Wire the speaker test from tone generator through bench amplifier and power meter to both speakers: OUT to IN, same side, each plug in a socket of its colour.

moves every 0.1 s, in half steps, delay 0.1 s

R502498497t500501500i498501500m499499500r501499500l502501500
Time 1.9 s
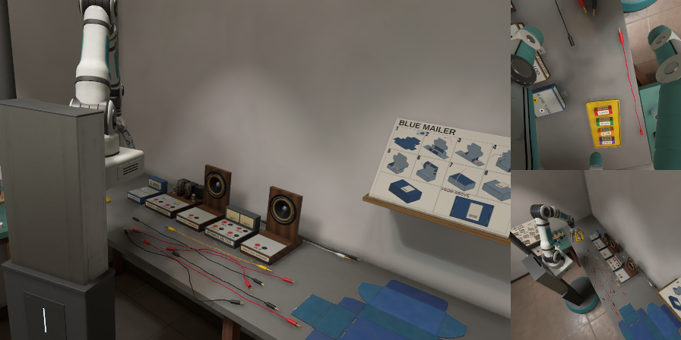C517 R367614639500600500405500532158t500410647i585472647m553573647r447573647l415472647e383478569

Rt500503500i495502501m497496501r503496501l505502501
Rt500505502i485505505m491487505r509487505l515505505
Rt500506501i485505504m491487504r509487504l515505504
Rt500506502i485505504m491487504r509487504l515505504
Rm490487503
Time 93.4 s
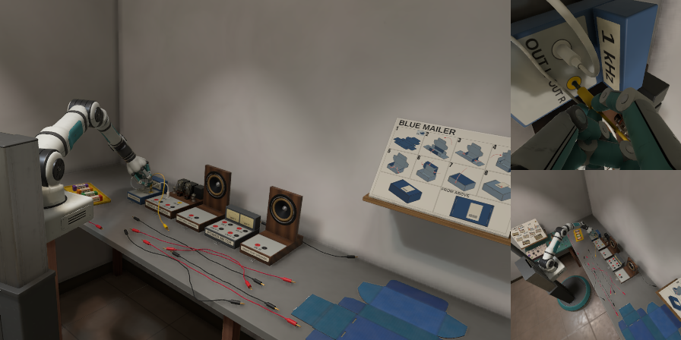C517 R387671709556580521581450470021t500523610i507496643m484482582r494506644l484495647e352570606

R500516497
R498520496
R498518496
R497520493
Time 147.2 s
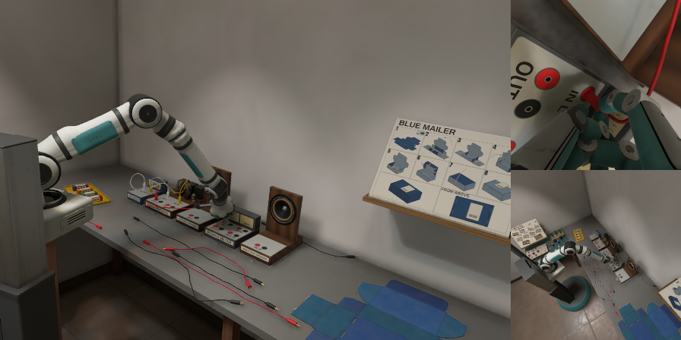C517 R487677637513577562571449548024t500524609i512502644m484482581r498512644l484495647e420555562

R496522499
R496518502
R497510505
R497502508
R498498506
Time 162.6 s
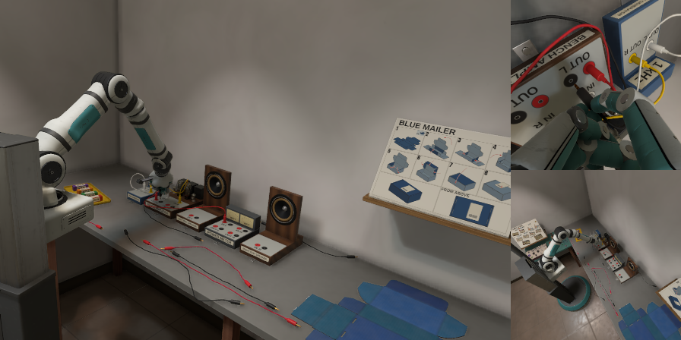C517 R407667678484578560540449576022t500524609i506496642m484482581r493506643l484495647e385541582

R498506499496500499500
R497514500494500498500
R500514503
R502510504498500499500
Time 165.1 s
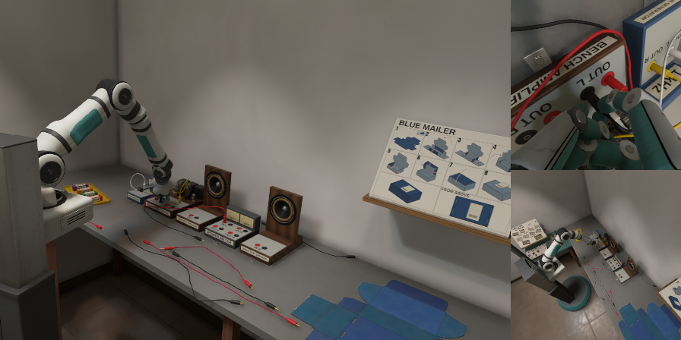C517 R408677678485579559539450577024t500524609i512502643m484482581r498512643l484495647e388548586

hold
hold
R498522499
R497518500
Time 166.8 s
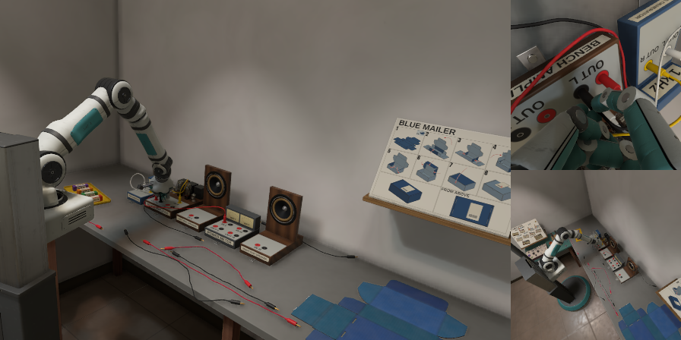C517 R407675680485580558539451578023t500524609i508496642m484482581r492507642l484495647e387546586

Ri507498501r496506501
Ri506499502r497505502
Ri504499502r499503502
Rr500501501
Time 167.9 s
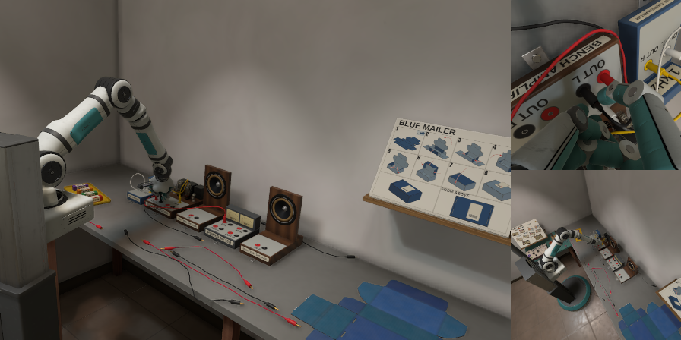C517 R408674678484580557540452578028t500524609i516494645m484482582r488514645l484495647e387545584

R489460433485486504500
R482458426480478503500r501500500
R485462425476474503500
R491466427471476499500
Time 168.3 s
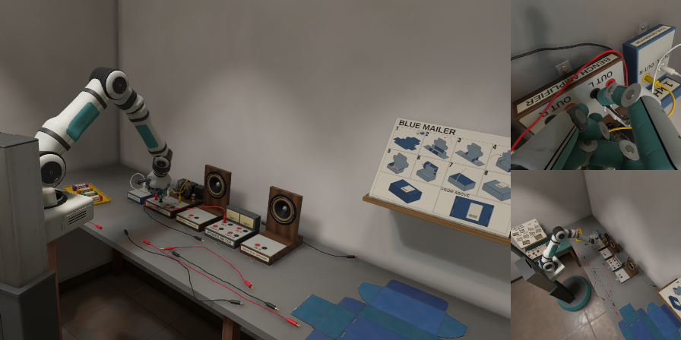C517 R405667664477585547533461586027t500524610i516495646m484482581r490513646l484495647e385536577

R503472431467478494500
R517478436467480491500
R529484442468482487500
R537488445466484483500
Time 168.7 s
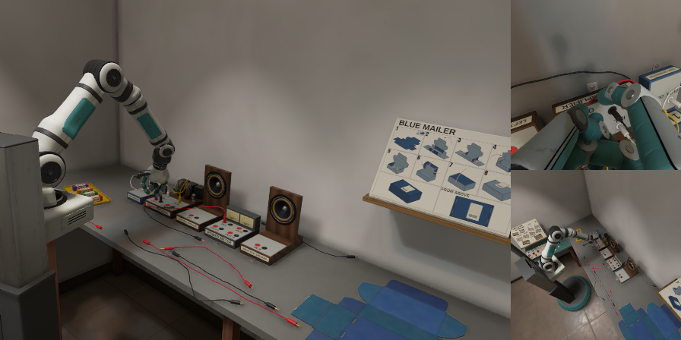C517 R406661647475595521515483597027t500524609i516495646m484482582r490513646l484495647e383531571

R540492450467488481500
R543496454466490478500
R543498460467490477500
R541500463469492475500
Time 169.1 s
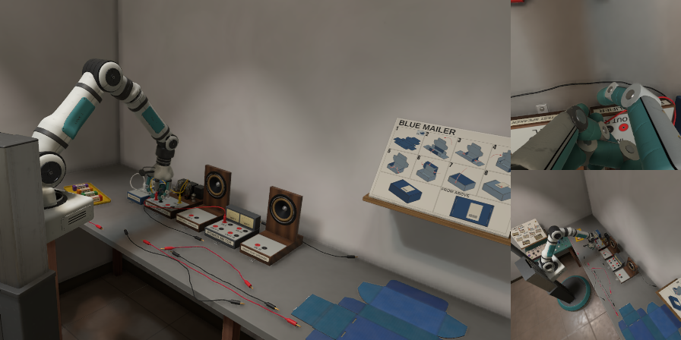C517 R415660636489599495505505600027t500524610i516495646m484482581r490513646l484495647e383531573

R537504465470492473500
R534508466470492473500
R531512470471490475500
R529514474471490475500
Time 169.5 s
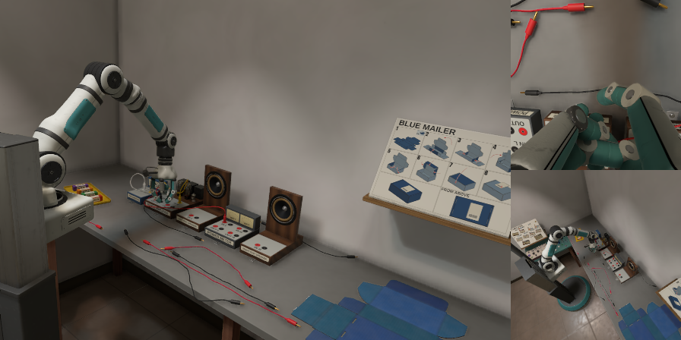C517 R423661629505597476503524597027t500524609i516495646m484482581r490513646l484495647e382534576

R525520476473490473500
R522524479474488471500
R518528481475486473500
R516532484475486473500
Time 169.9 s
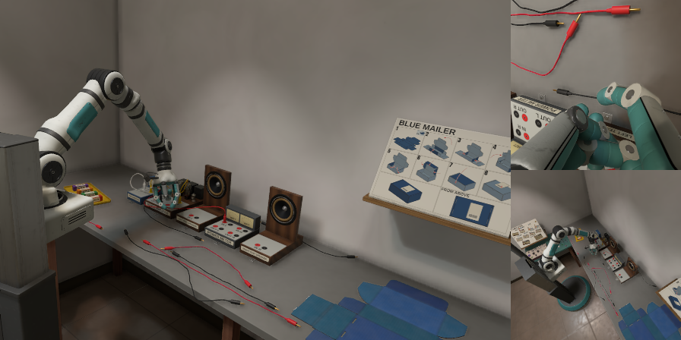C517 R430665623529585456502545589027t500524609i515495646m484482581r490513646l484495647e381542585

R515538486475486473500
R514540488477484474500
R511540488479484475500
R509538487481484474500
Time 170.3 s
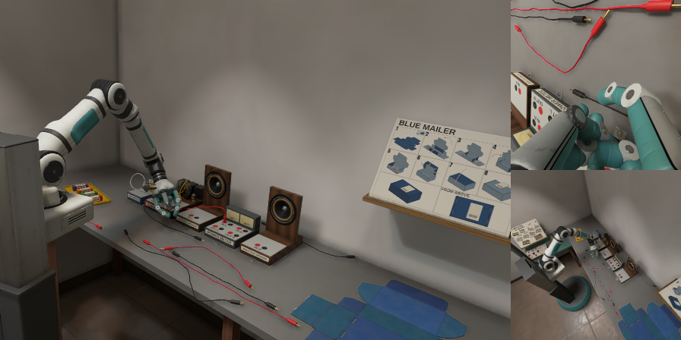C517 R433672621547571448503558581027t500524610i516495646m484481581r490513646l484495647e380550591

R507528490487488481500
R505518493491492489500
R503508495496494495500
R502502497500498497500
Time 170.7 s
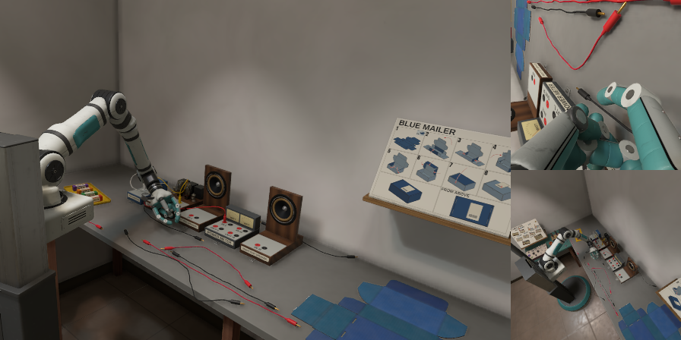C517 R435678619561558445504566575027t500524609i515495646m484482581r490513646l484495647e378559597

hold
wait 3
R501498496
R501500496
hold
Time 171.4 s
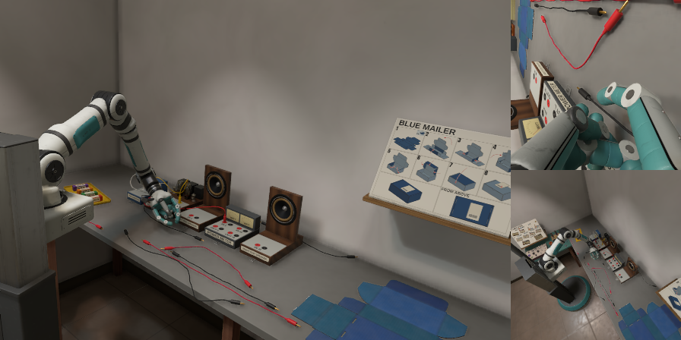C517 R435679619562557446505567574027t500524609i515495646m484482582r490513646l484495647e378559597

hold
hold
R508502496500494500500
R519506494500488500500
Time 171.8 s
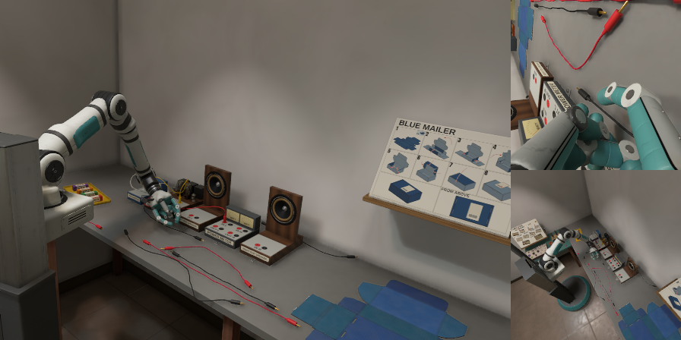C517 R435679619562557446504567574027t500524610i515495646m484482581r490513646l484495647e378560597

R534510490500480500500
R544514490500472500500
R550518489500466500500
R554520487500464500500
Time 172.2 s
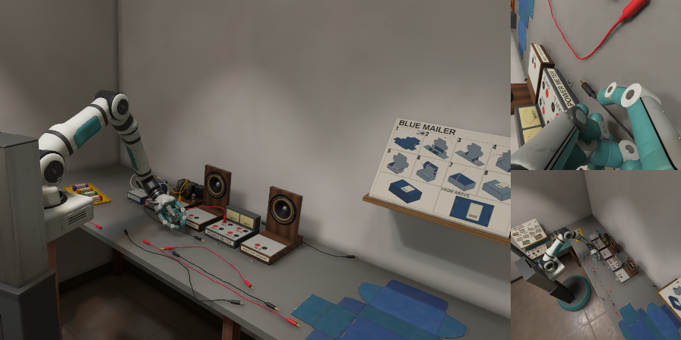C517 R444682617570556457492567574027t500524609i515495646m484482581r490513646l484495647e381559596

R552520486502466501500
R548520488502468501500
R539522491500474500500
R527524493500482500500
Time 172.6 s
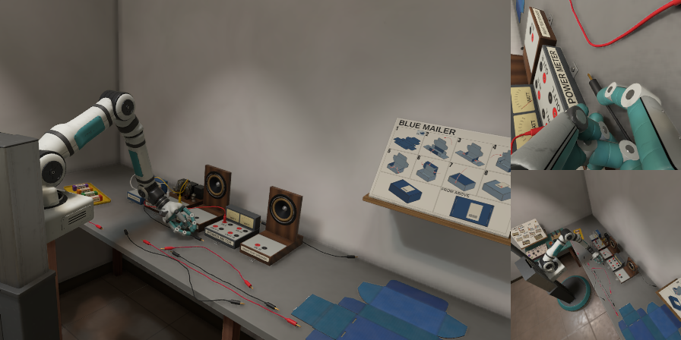C517 R455687616578557475473567569027t500524609i515495646m484482581r490513646l484495647e387558593

R516522494500490500500
R508518496501494498500
R504514498
R502508497
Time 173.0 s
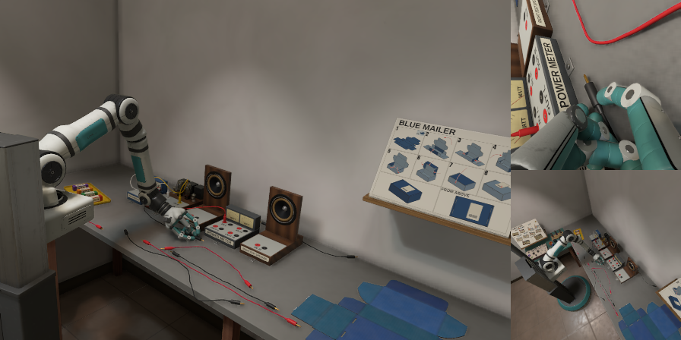C517 R458691615580556481469567567026t500524609i515494646m484482581r490512646l484495647e390561593

R502506497i502503502r501503502
Ri504505503r503505503
Ri506507503r505507503
Ri509508503r505510503
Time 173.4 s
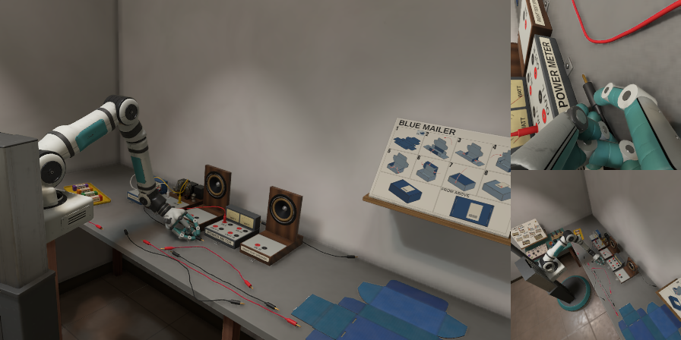C517 R458692615581556481469567568025t500524609i513493646m484482581r490510646l484495647e390562594

Ri496510499r510499499
Ri489510492r512492492
hold
Ri496507495r507497495
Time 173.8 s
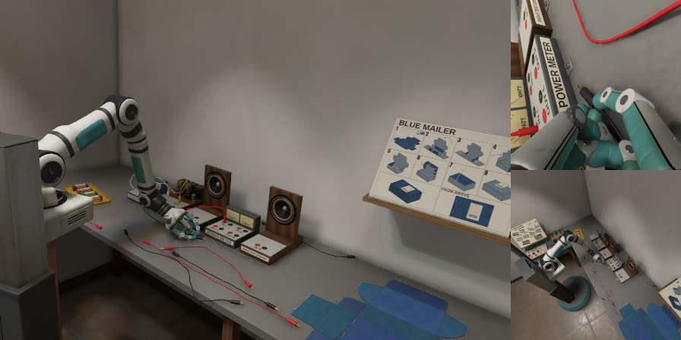C517 R458692615581556481469567567022t500524610i508496645m484481581r494507645l484495647e390562594

Ri498507497r507500497
Ri499507498r506500498
Ri499507499r506501499
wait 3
Ri488505492r508490492
Ri488505491r508490491
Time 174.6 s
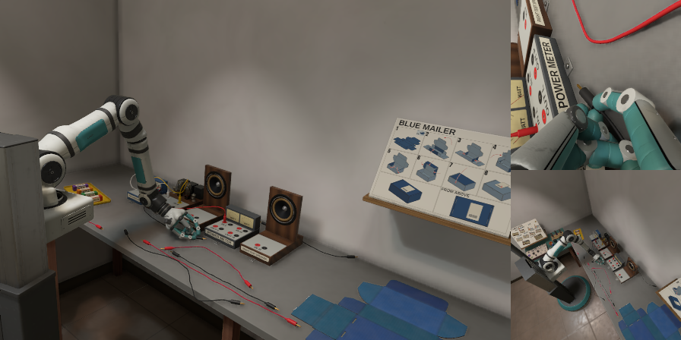C517 R458692615581556481469567568022t500524610i509496644m484482581r494507644l484495647e390562593

hold
Ri490506492r509492492
hold
Ri491507493
hold
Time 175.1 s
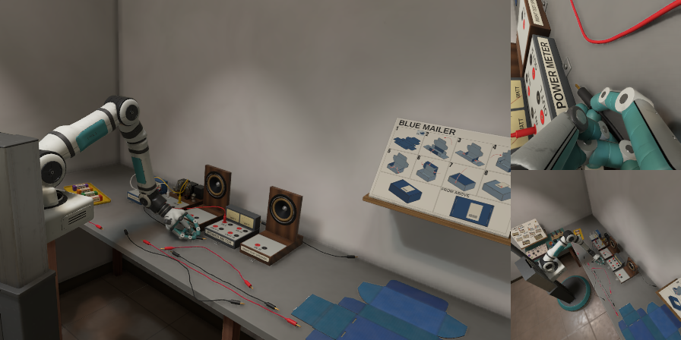C517 R458692615580556481469567568022t500524609i507495643m484482581r493505643l484495647e390562594

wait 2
R501490498
R501478498502502501500
R500460497507504505500
R501446496510506507500
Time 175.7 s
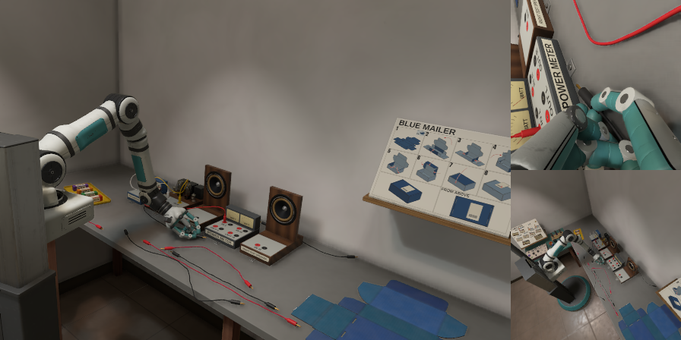C517 R458688615579558481469565569021t500524609i507495643m484482581r494505643l484495647e390558591

R503436492515512510500
R506434492520516517500
R509438491523518519500
R510442490526518519500
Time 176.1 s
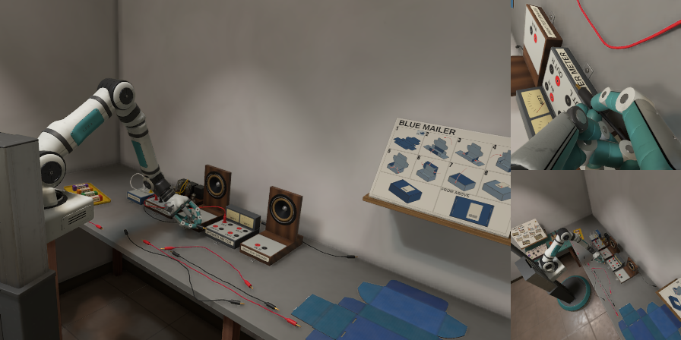C517 R459676614572567482470554579021t500524609i507495643m484482581r494505643l484495647e389547585

R511446491526520519500
R516450494526520519500
R520456500526520519500
R525460503525520520500
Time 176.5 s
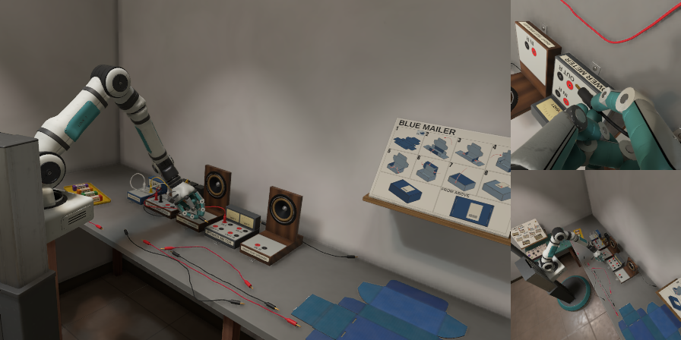C517 R461666613560579487476533591022t500524610i507495643m484481581r494505643l484495647e389535573

R530464507526520521500
R533468509528518520500
R536470511526518519500
R538474515526520519500
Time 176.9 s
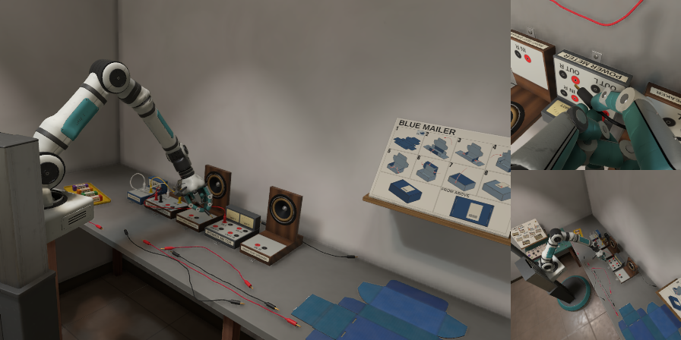C517 R467659615546589496487511598021t500524609i507495643m484482581r494505643l484495647e391530565

R540476519528520520500
R543478519528518520500
R545480520526518519500
R545482520526520519500
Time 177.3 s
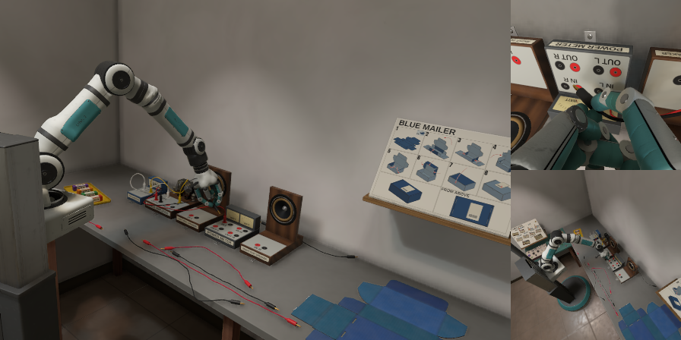C517 R476654620533594508501491600021t500524610i507495643m484481581r494506643l484495647e396531561

R544482521528520520500
R542482520528520520500
R542484520528518520500
R540490519528518520500
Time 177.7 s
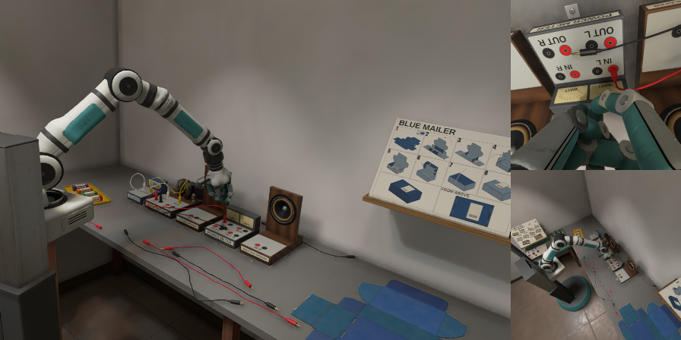C517 R487650626520595525521471593019t500524609i505497642m484482582r496504641l484495647e405536559

R534498517528520520500
R526506516526520519500
R519518511526520519500
R513530509529518518500
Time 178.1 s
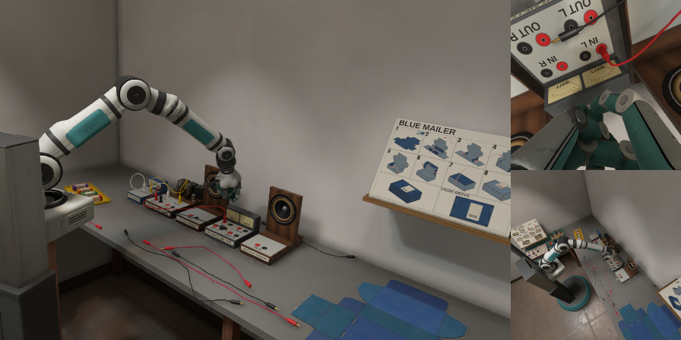C517 R493651629512591539537459584020t500524610i505497642m484482581r496504641l484495647e410541558

R505542506529518518500
R501548506526520519500
R498550503524518517500
R496546502524516517500
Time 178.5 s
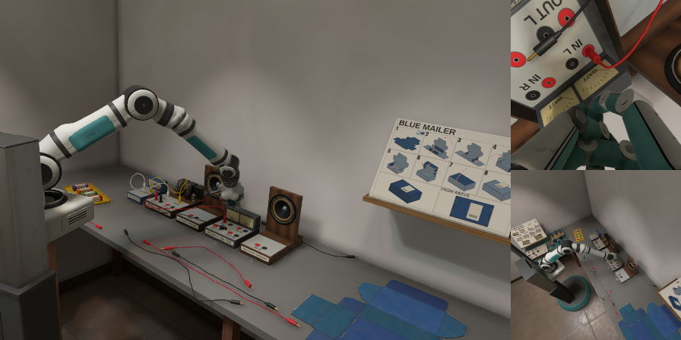C517 R494661632507583555554451568019t500524609i505497642m484482582r496504641l484495647e417548557

R497534500518514513500
R497522500513510507500
R497510500508504503500
hold
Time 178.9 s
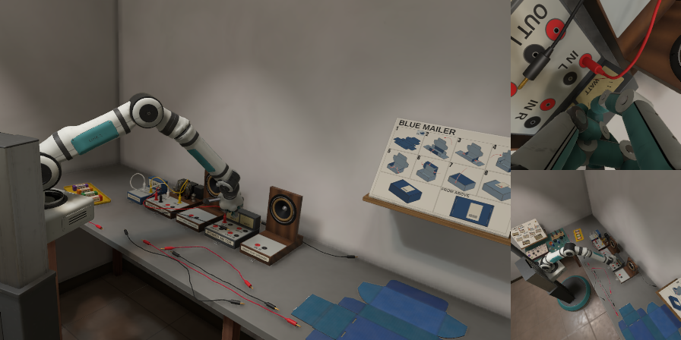C517 R494668632505576564564448557020t500524610i505497642m484482581r496504641l484495647e422554556

R498496499500500500500
hold
hold
hold
hold
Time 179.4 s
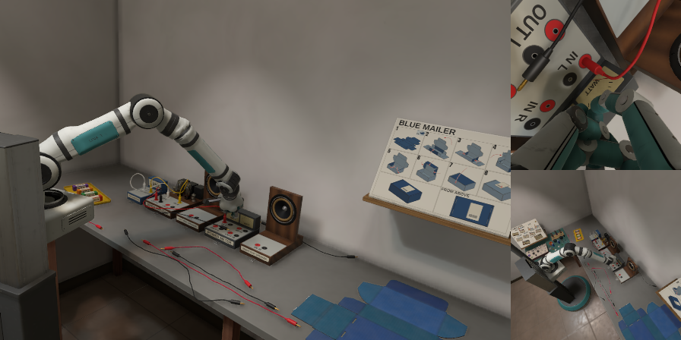C517 R494668632505576564564448557019t500524609i505497642m484482582r496504641l484495647e422554556

R496498499
R494498501
R494496501
hold
hold
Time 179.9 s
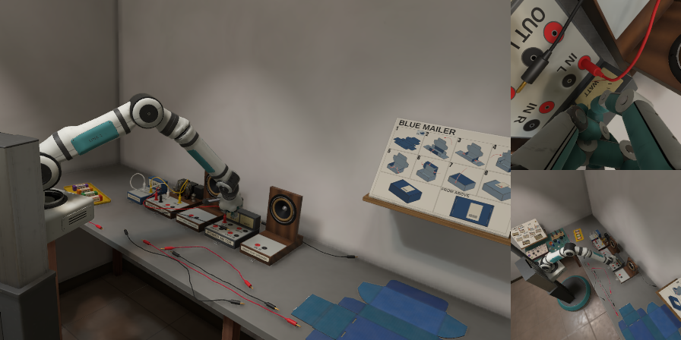C517 R494668633505576564564448557020t500524610i505497642m484482581r496504641l484495647e421554557

hold
Ri510498505r494509505
hold
hold
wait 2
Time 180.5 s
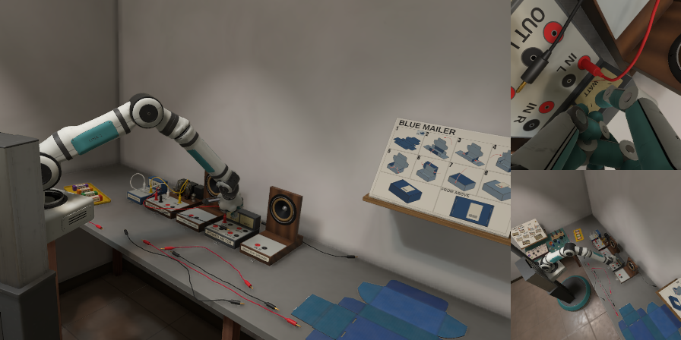C517 R494668633505576564564448557025t500524609i513496646m484482582r491511646l484495647e421554557

hold
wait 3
R489496487498500499500r500501500
R477492474497498500500
R461486455494498501500
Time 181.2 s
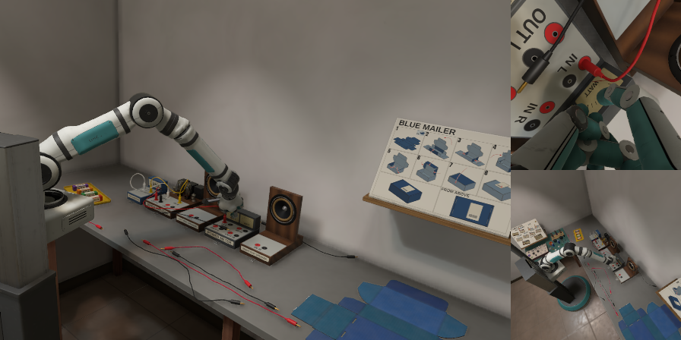C517 R493668632505577564564448557026t500524609i515495647m484482581r490513646l484495647e421553556

R447484440490496500500
R438482429488494499500
R436482427487494498500
R439482437482492497500
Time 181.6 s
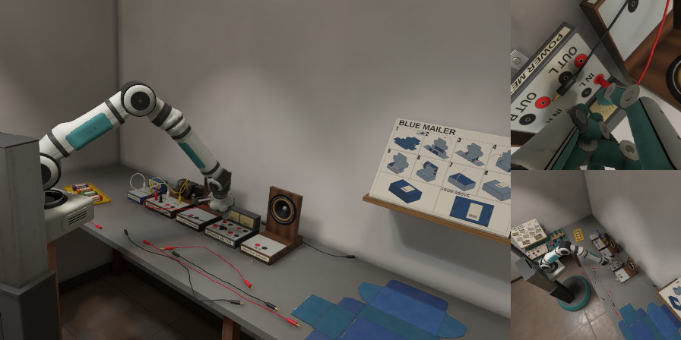C517 R483665620503580559562452562027t500524609i515495647m484482581r490513646l484495647e416542551

R446484449479486495500
R458486470476482493500
R469488488473480490500
R480490503469478488500
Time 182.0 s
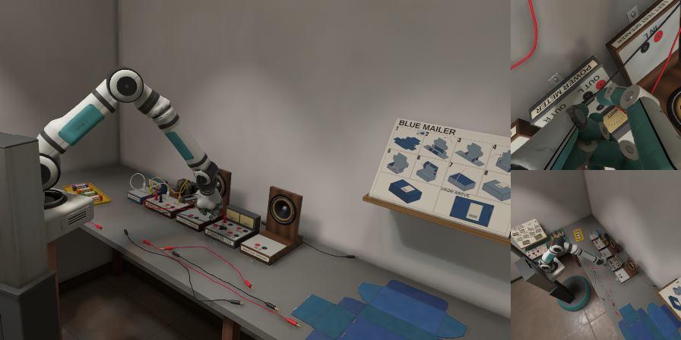C517 R472662609502588548554459573027t500524610i515495647m484481581r490513646l484495647e407533548

R487490511469478488500
R493492517470480486500
R495494521472480485500
R497494525472478485500
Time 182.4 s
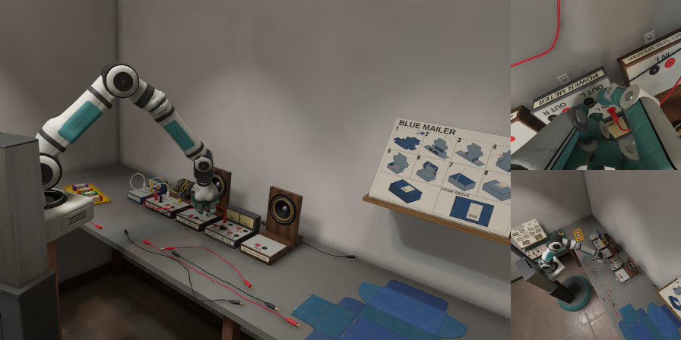C517 R469661611506597525536474590027t500524609i515495647m484482581r490513646l484495647e402531554

R499494526470478483500
R500496527470480483500
R501496530470482483500
R501496530471482482500
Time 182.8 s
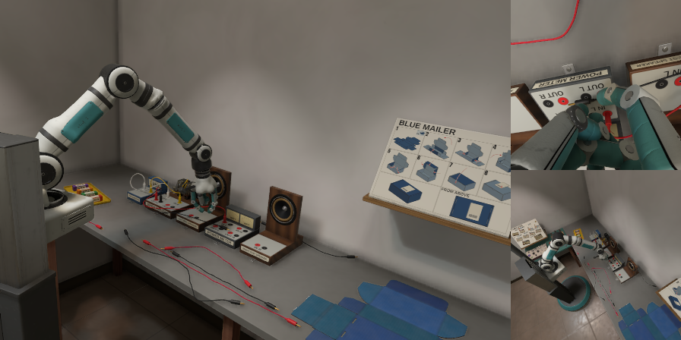C517 R469660616515599505519492598027t500524610i515495647m484481581r490513646l484495647e399534563

R501496530471480482500
R501498530471480482500
R501498530472482480500
R500500527472482480500
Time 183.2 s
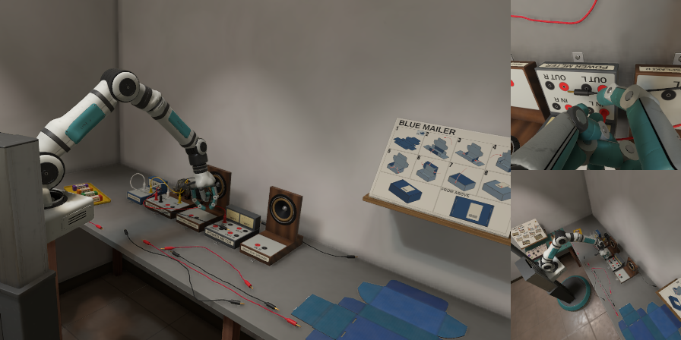C517 R470659622527596489507509599027t500524609i515495647m484482582r490513646l484495647e398538569

R499502526472482480500
R499504526472482480500
R498506523472482480500
R499508519472482480500
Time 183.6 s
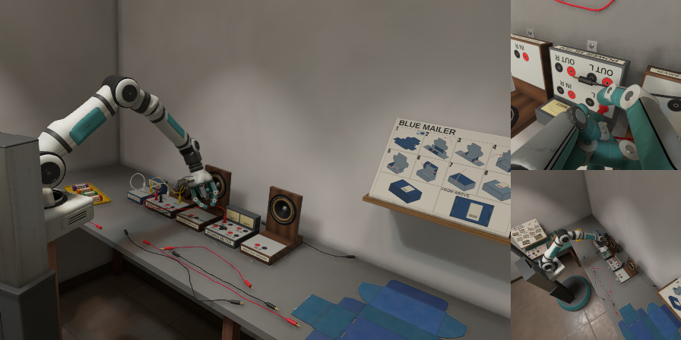C517 R470660628544585473495532595027t500524610i515495647m484481581r490513646l484495647e394546580

R498512516474482479500
R498518513474482479500
R497522508472482480500
R497524505474482481500
